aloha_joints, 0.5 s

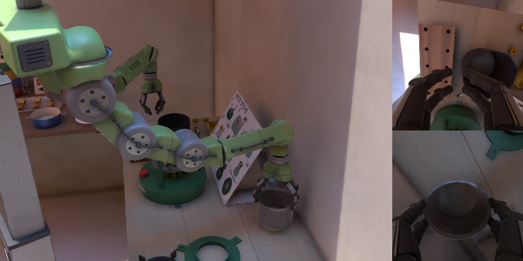R joints 10 35 14 45 142 114 6, 628 -297 108, 0 0 -100, -59 81 0, 106, tips 19 -62 148, 18 61 148, -18 61 148, -18 -61 148. L joints 26 25 34 42 136 125 -88, 571 437 163, 1 0 -100, 95 -30 1, 18, tips 18 17 146, 18 -17 146, -18 -16 146, -18 16 146. Torso joints 815. Base. Camera -235 -1167 1034, 47 74 -48, 83 -55 -2
[0.459, 0.443, 0.590, 0.727, 2.381, 2.185, -1.529, 0.14, 0.018, 0.017, 0.146, 0.018, -0.017, 0.146, -0.018, -0.016, 0.146, -0.018, 0.016, 0.146, 0.180, 0.605, 0.246, 0.782, 2.483, 1.990, 0.108, 0.84, 0.019, -0.062, 0.148, 0.018, 0.061, 0.148, -0.018, 0.061, 0.148, -0.018, -0.061, 0.148, 0.815, 0.000, 0.000, 0.000]

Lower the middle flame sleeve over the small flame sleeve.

[0.459, 0.443, 0.590, 0.727, 2.381, 2.184, -1.528, 0.14, 0.018, 0.017, 0.146, 0.018, -0.017, 0.146, -0.018, -0.016, 0.146, -0.018, 0.017, 0.146, 0.119, 0.551, 0.307, 0.835, 2.433, 2.084, 0.117, 0.73, 0.019, -0.044, 0.150, 0.018, 0.033, 0.149, -0.018, 0.033, 0.150, -0.018, -0.033, 0.149, 0.815, 0.000, 0.000, 0.000]
